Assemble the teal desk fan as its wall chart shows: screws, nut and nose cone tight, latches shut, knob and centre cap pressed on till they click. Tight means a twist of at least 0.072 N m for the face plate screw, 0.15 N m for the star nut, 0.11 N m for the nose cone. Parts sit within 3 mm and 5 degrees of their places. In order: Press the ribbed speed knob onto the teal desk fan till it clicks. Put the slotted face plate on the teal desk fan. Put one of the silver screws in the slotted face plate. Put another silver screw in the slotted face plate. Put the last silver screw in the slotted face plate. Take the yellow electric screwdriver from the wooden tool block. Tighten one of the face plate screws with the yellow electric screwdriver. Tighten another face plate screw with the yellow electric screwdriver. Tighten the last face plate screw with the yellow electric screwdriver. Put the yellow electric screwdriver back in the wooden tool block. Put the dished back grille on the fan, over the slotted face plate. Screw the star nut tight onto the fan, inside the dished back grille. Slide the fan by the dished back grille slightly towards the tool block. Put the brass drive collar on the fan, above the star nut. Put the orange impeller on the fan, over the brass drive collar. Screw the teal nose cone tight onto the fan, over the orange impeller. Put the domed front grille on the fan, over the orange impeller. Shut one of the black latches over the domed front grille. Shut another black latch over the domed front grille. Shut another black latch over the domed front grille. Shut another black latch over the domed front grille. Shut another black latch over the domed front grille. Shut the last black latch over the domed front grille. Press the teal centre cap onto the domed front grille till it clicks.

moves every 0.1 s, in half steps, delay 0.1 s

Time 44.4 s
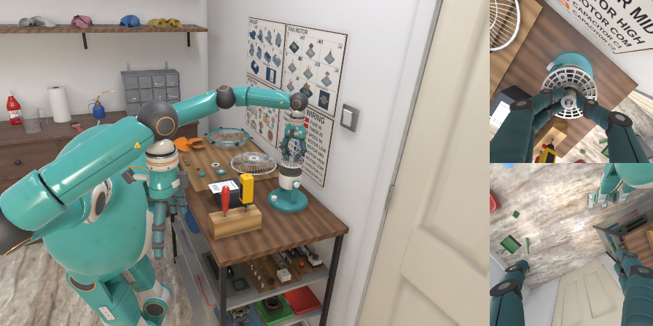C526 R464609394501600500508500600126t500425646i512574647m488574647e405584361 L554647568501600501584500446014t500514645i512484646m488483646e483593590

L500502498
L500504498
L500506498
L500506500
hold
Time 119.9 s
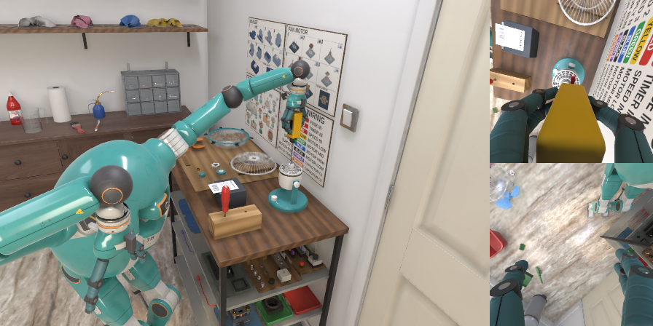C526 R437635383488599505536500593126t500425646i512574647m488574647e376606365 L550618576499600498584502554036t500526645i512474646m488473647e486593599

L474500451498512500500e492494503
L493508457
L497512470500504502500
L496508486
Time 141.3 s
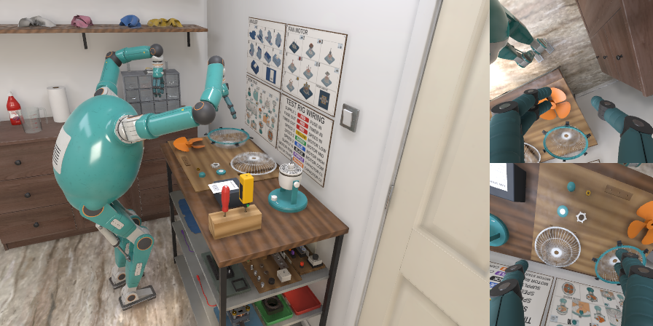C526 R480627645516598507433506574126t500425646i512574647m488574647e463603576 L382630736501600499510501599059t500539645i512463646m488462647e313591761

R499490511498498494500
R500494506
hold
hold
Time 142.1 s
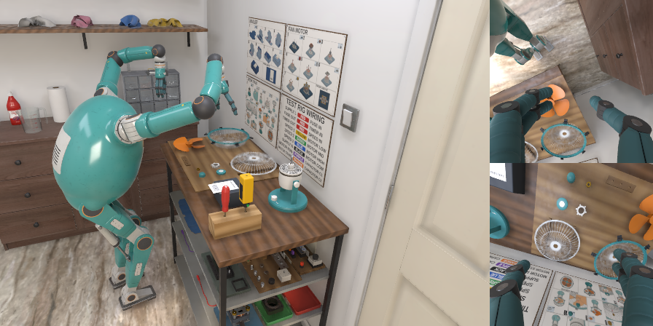C526 R482628652519598506432509573115t500433646i512565647m488565647e463601582 L389632737502600499505501600046t500532646i512469647m488468647e321589761

R530556566502500499500t500507500i500489500m500489500e515520551 L600552509505468493500t500497500i500503500m500504500
R530558569t500506500i500489500m500489500e513522552 L600554509506468492500t500492498i500506499m500507499
R530560569t500506500i500488500m500488500 L597554509506468492500t500482495i500514497m500514497
R530562569t500506500i500489500m500489500 L600554509506468492500t500497500i500502500m500502500
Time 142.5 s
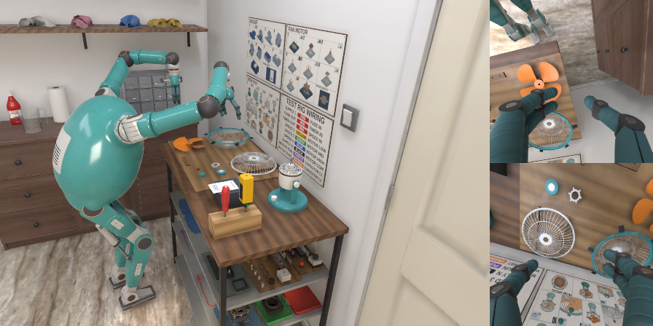C526 R488640667520598507432509573093t500442646i512552647m488552647e466606594 L411643739506600504482498598034t500525645i512474646m488474646e338589759

R530562569t500507500i500488500m500488500 L600556509506468492500t500504502m500498501
R531560571t500508500i500488500m500488500 L602556508506468492500i500495502
R530560569t500509500i500488500m500488500 L600554509506468492500
R529560567t500509500i500488500m500488500 L600552509508468493500t500502500e590522460
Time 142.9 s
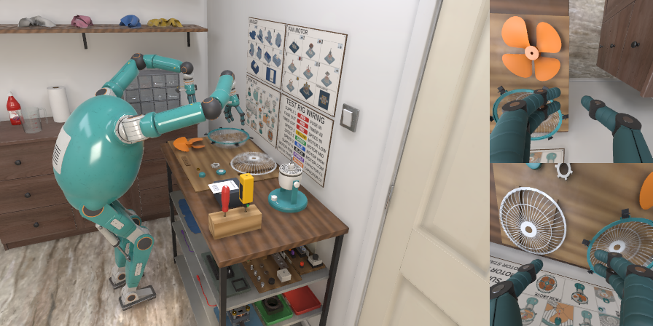C526 R495653682520598507432509573071t500451646i512539647m488539647e467612609 L432654741508599509459495591033t500525645i512475646m488475647e357593754

R528560566t500509500i500489500m500489500 L602554508508468493500e592528453
R528560560t500509500i500495500m500495500 L599554508508468493500
R523560551t500511500i500495500m500495500 L586556508507472496500
R517558541t500512500 L572558507507476496500
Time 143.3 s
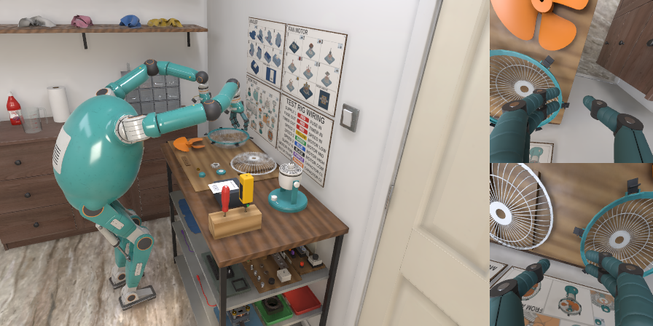C526 R501666695520598507432509573050t500462646i512528647m488528647e465619623 L453666743508598516439493579035t500526645i512475647m488475647e377601743

R511552528t500503499i500496499m500496499 L548556504505484496500
R506544516502502499500t500511497i500490497m500490497 L525550502503492497500
R502526506t500503500i500498500m500498500 L508532501
Rt500512498i500494499m500494499
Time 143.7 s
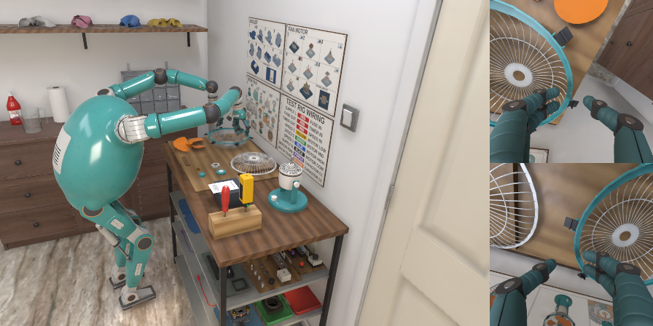C526 R503677700520598507433509573032t500472644i512521645m488521645e464624627 L462677743507598519431491572035t500526645i512475647m488475647e384609738

Rt500500501i500505501m500505501 L500500500
hold
R500504500i500505501m500505501 L500502500
R498520504498498501500 L498514501
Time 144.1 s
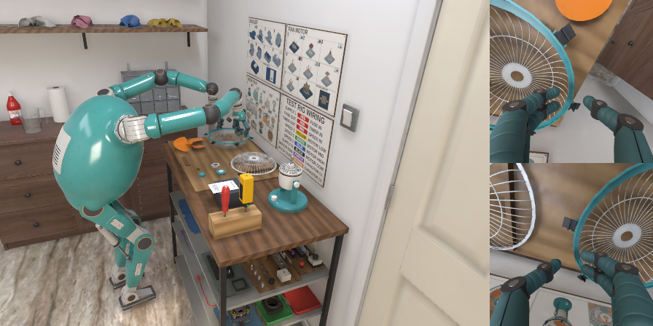C526 R503677700520598507433509574032t500475645i512524646m488524646e464624627 L462678743508598520431491572035t500526645i512475647m488475647e384609738

R495536507 L497526503500498500500
R495544507500498500500 L497532503
R497542503500498500500 L498528501
R498534501 L500524500
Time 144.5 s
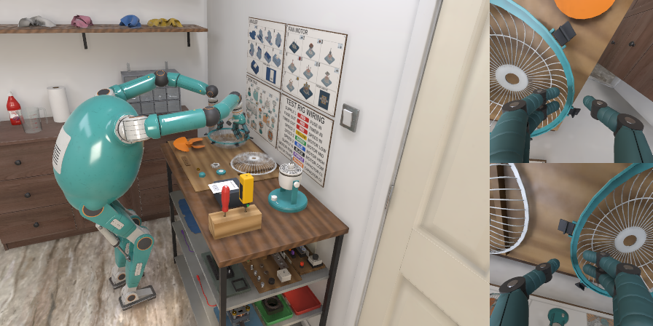C526 R503685701520598507432509573034t500474645i512525647m488525647e464629628 L462683744508598520431491571035t500526645i512475647m488475647e384611739

R500526500 L500520500
R500514500 L500512500
hold
hold
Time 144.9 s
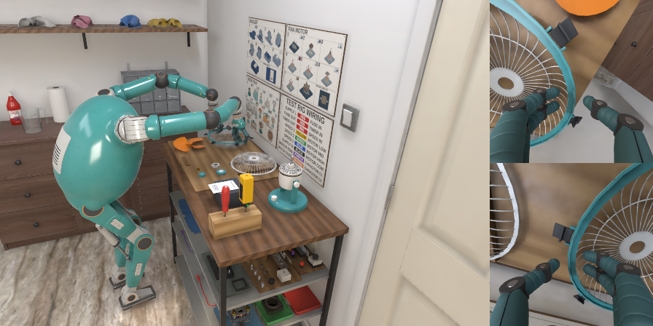C526 R502689701520598507431509572034t500474645i512525647m488525647e464631628 L462686744508598520431491571035t500526645i512475647m488475647e385613739

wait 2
Rt500503500i500496500m500496500 Lt500496500i500504500m500505500
Rt500504500i500495500m500495500 Li500505500
Rt500504500i500495500m500495500 Lt500496500i500505500m500505500
Rt500504500i500495500m500495500 Lt500496500i500505500m500505500
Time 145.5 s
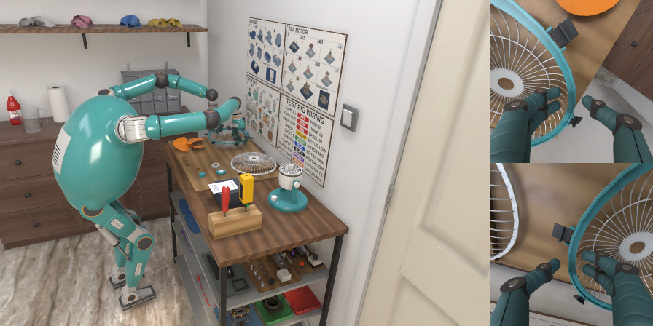C526 R502689701520598507431509572028t500477645i512522647m488522647e464631628 L462686744508598520431491571028t500523645i512478647m488478647e385613739

Rt500504500i500495500m500495500 Lt500496500i500505500m500505500
Rt500504500i500495500m500495500 Lt500496500i500505500m500505500
Rt500504500i500495500m500495500 Lt500496500i500505500m500505500
Rt500504500i500495500m500495500 Lt500496500i500505500m500505500
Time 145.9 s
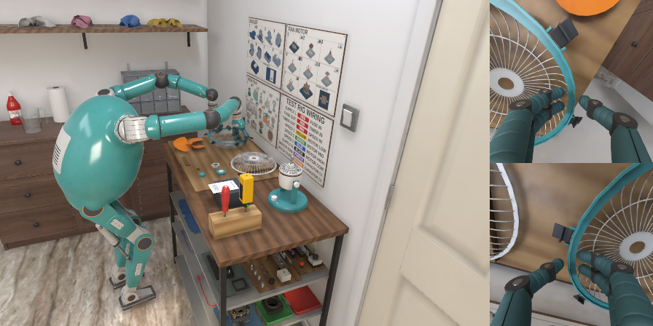C526 R502689701520598507431509572018t500481645i512516647m488516647e464631628 L462686744508598520431491571018t500519645i512483647m488484647e385613739

Rt500504500i500499500m500495500 Lt500496500i500505500m500505500
Rt500504500m500495500 Lt500496500i500502500m500506500
Rt500504501i500501500m500499500 Lt500496500i500500499m500506499
Rt500504501 Lt500496500m500500499
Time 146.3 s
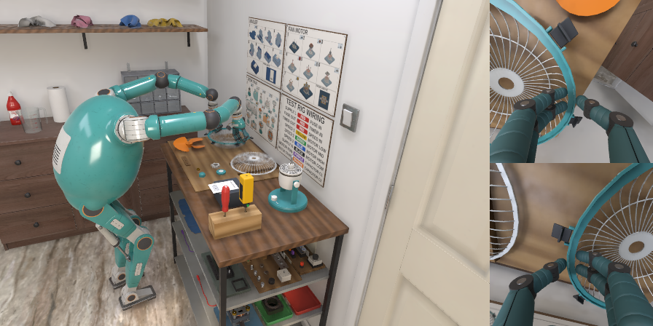C526 R502689701520598507431509572011t500486645i512515647m488513647e464631628 L462686744508598520431491571010t500514645i512486647m488488647e385613739

Rt500502500m500500499 Lt500498499i500504499m500503498
Rt500504498i500495499m500494498 Lt500494497i500508498m500508497
Rt500508495i500491497m500490496 Lt500490495i500511497m500512496
Rt500511494i500489496m500486495 Lt500489495i500511496m500512496
Lt500489495
Rt500511495m500488496
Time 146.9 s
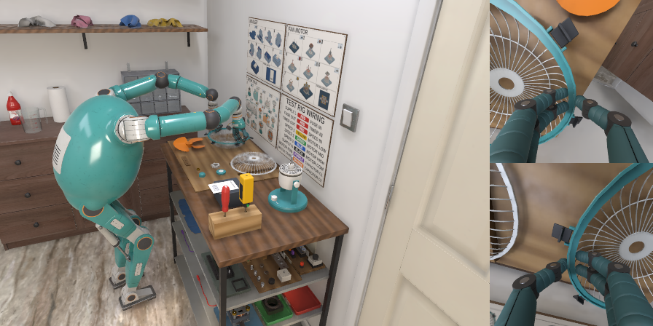C526 R502689702520598507431508572007t500488645i512513646m488511646e464631628 L462686744508598519431491572007t500513645i512488646m488490647e385613739

R502500499500500500500
hold
hold
R502492499 L500492500
R503472500502500499500e491500502 L500472500502498499500e495484497
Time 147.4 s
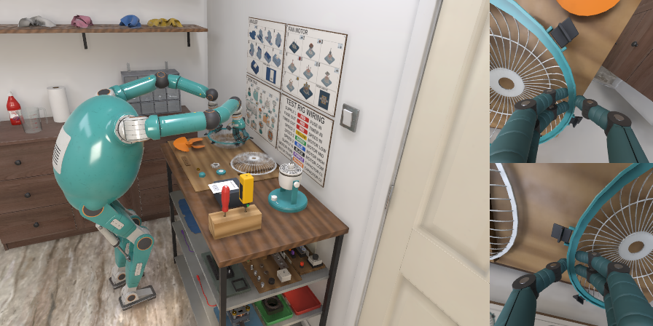C526 R502689702519598507431508572007t500488645i512513646m488512647e464631628 L462686744508598519431491572006t500513645i512488646m488490647e385613739

R503448500e481492506 L501448502e491468492
R500434500500500497500e475480511 L500434503502500496500e488460486
R497444497e470480515 L497446500e491468484
R500454500e466474516 L498452501e495474478
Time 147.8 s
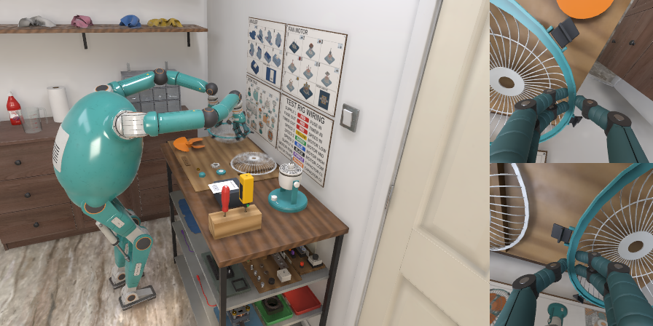C526 R502678702521597509431508572007t500489645i512513646m488511647e459627630 L462675744510597520430492571006t500512645i512488646m488490647e382605737

R502470499e459472522 L500468500e498484470
R499494498498502501500e447474530 L497494500500500503500e502500459
R499514498497502503500e457488529 L497514500498500504500e505514466
R499520498e480504517 L497520500e505518485
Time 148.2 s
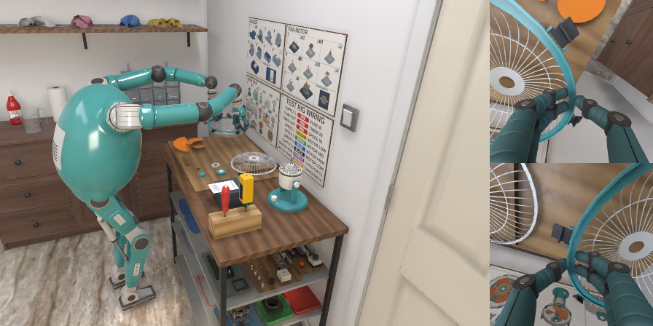C526 R502671702520598508431508572007t500488645i512513646m488512647e449621635 L462668744509598520430492571006t500512645i512488646m488490647e382603730

hold
hold
hold
R499464498 L497468500
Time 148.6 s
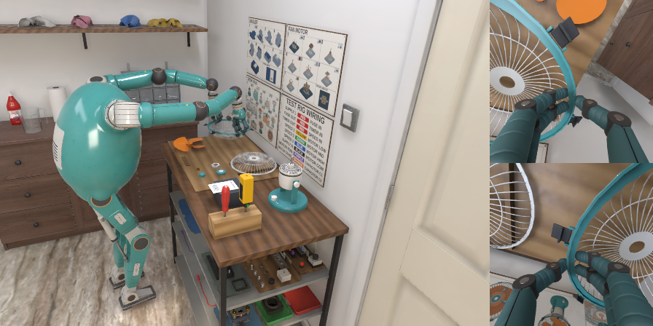C526 R502675702519598507431508572007t500488645i512513646m488512647e449623636 L462671744508598519430492571006t500512645i512488646m488490647e383605730

R502438499 L500442500
R500414497 L499418498
R498410494500500500500 L496414495
R496406493 L495410491
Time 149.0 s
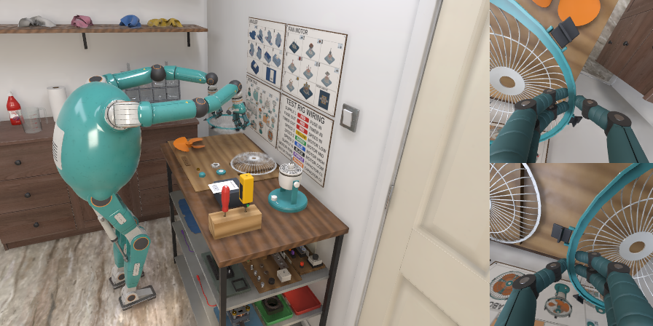C526 R502663701519598507431508572007t500488645i512513646m488512647e450616636 L461659743508598519430492571006t500512645i512488646m488490647e382597730

R495408488500498500500 L495412488500498500500
R494410484 L491412484
R493412482 L489414481501498502500
R490416482499498498500 L489418481501498502500
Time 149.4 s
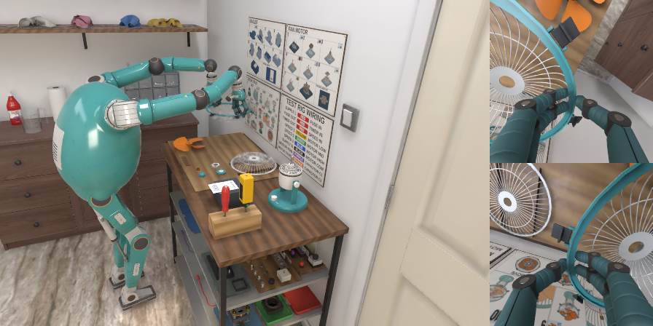C526 R501644699519598508431508572007t500488645i512513646m488511647e450606635 L460640740508598519430492571006t500512645i512488646m488490647e380588727

R492422481 L492424481500498500500
R493436485 L491436484500498500500
R495450488 L492450488
R496472493500500500500 L496472493
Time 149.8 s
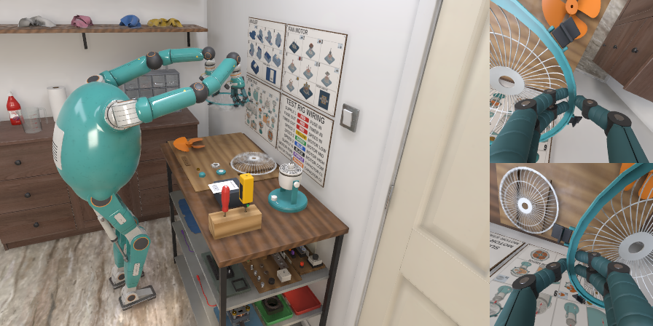C526 R499628695519598507430508571007t500488645i512513646m488511647e450599634 L458626737508598519429492570006t500513645i512488646m488490647e380582724

hold
hold
hold
R500498500
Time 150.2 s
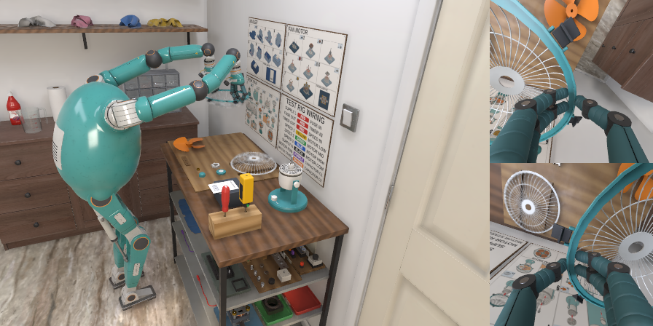C526 R499626695519598508430508571007t500488645i512513646m488511647e450598633 L458623736508598519429492570006t500513645i512488646m488490647e380581723

B500499500
B499496500
B499494499
B499492499
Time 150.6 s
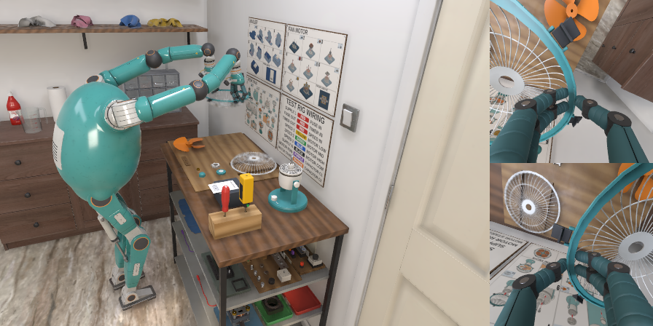C526 R499626694519598508430508571007t500488645i512513646m488511647e450598632 L458623735508598519429492570006t500513645i512488646m488490647e381581722

B499490499
L500498500 B498487499
B497485499
B497483499
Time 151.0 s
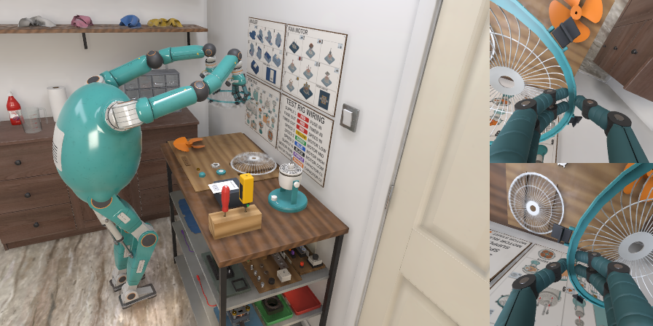C526 R502626689519598507430508571007t500488645i512513646m488511647e453598627 L461623731508598519429492570006t500513645i512488646m488490647e383581717

B497481499
B497479498
B497477498
B496475498
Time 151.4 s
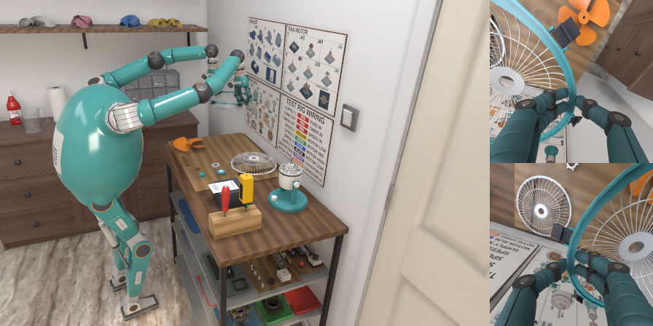C526 R506626681519598507431508572007t500488645i512513646m488511647e456598618 L465623722508598519430492571006t500513645i512488646m488490647e388581709

B496473498
B495471498
B495469498
B495468498
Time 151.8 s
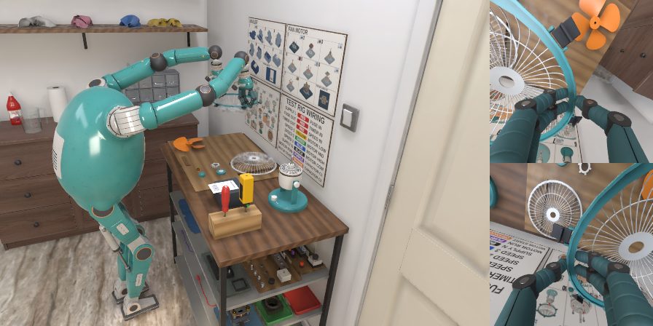C526 R511626669519598507431508572007t500488645i512513646m488511647e462598606 L471623711508598519430492571006t500513645i512488646m488490647e394581697

B495467497
B495466497
B494465497
B494463497
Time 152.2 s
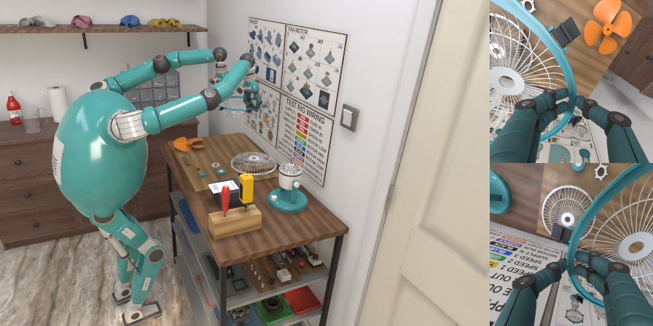C526 R518626654519598507432508573007t500488645i512513646m488511647e468598592 L478623696508598519431492572006t500513645i512488646m488490647e401581683

B494462497
B494461497
B494460497
B494460497
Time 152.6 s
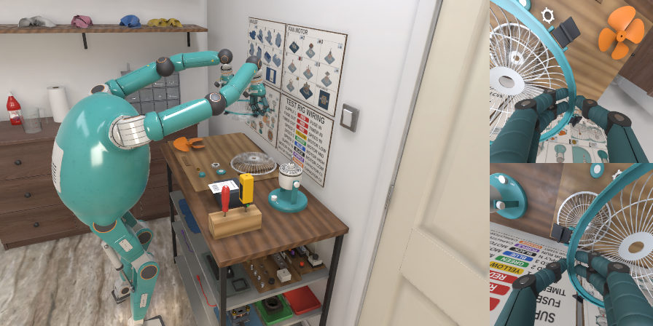C526 R526626638519598507432508573007t500488645i512513646m488511647e475598576 L486623680508598519431492572006t500513645i512488646m488490647e409581668

B493460497
B493459497
B494459497
B494459497
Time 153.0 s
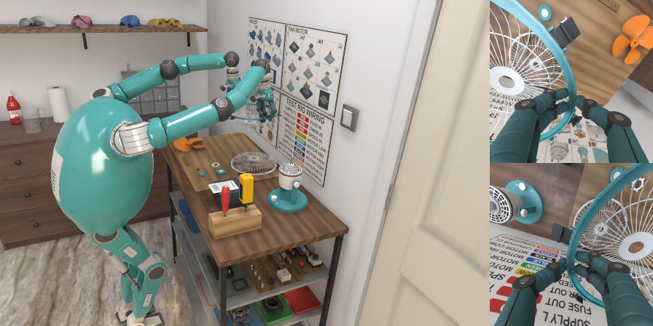C526 R533626620519598507433508574007t500488645i512513646m488511647e482598559 L494623663509598519432492573006t500513645i512488646m488490647e417581651

B494459497
B493460497
B493460497
B494460497
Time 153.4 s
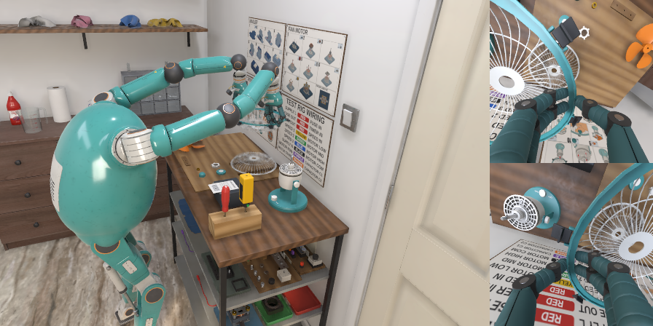C526 R541626602519598507434508574007t500488645i512513646m488511647e489598541 L502623646509598519433492573006t500513645i512488646m488490647e424581634

B494461497
B494462497
B494463497
B494463497
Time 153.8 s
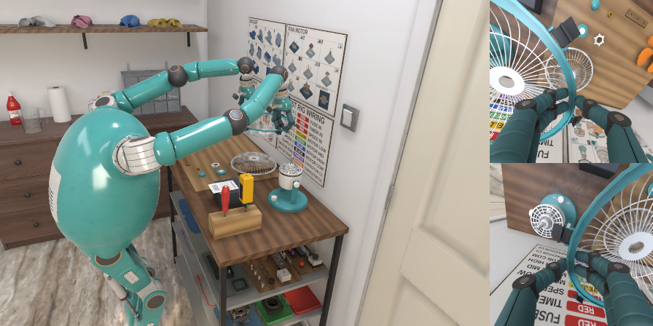C526 R548626585519598507434508575007t500488645i512513646m488511647e496598525 L510623629509598519433492574006t500513645i512488646m488490647e432581619

B494464497
Li500510495m500509496 B495465498
B495467498
B495469498
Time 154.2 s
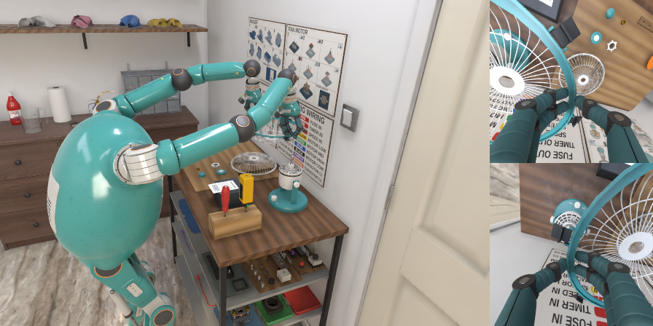C526 R555626570520598507435508575007t500488645i512513646m488511647e502598510 L516623613509598519434492575006t500513645i512489646m488490647e438581604

B495471497
B496472497
B496474498
B496475499
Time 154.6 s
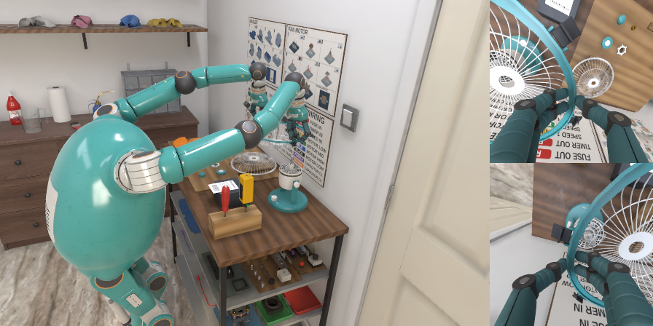C526 R560626557520598506435508576007t500488645i512513646m488511647e506598498 L522623601509598519434492575006t500513645i512489646m488490647e444581593

Rt500512495i500492498 B496478499
B497480498
B497482498
B498484499
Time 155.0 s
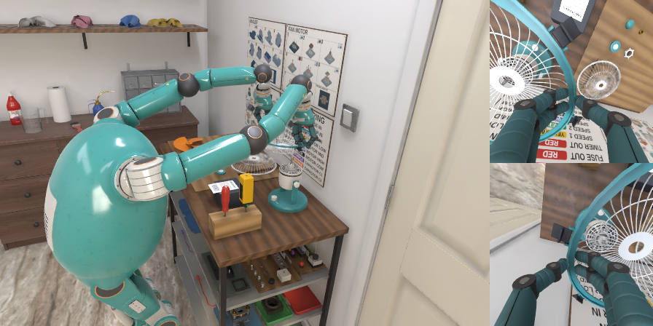C526 R563626547520598506436508576007t500488645i512513647m488511647e510598489 L525623592509598519435492575006t500513645i512489646m488490647e447581584

B498486499
B498488499
B498490499
B499493500
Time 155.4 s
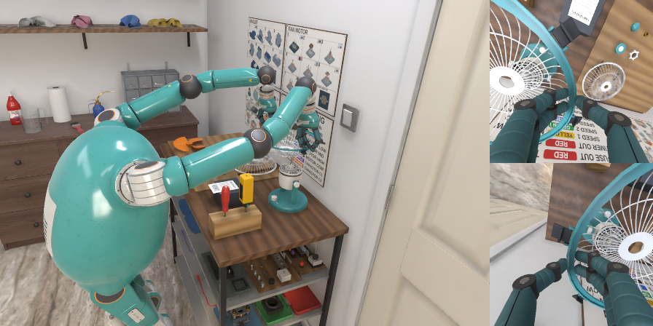C526 R566626541520598506436508576007t500488645i512513647m488511647e512598484 L528623586509598519435492575006t500513645i512489646m488490647e450581579

B500495500
hold
hold
L499500501
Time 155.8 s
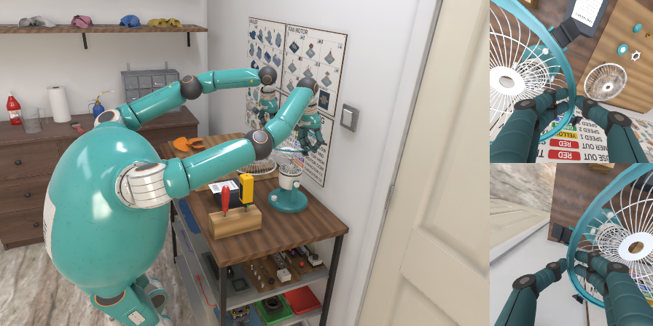C526 R567626540520598506436508576007t500488645i512513647m488511647e512598483 L529623584509598519435492576006t500513645i512489646m488490647e450581578

hold
hold
hold
R500496500 L500496500
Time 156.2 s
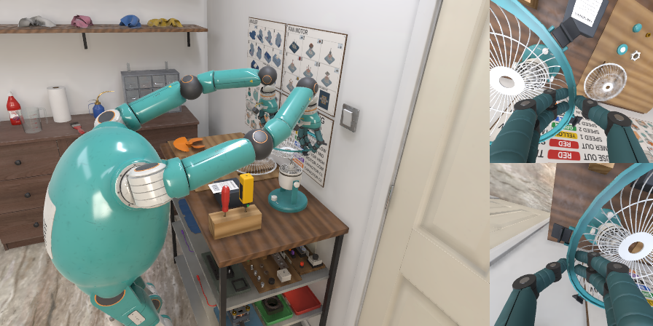C526 R567626540520598506436508576007t500488645i512513647m488511647e512598483 L529623584509598519435492576006t500513645i512489646m488490647e450581578

R499494499e506504497 L499494499e499498504
R499494499e516512496 L499494499e499502513
Re520524497 Le503510517
Re520524500 Le504514516
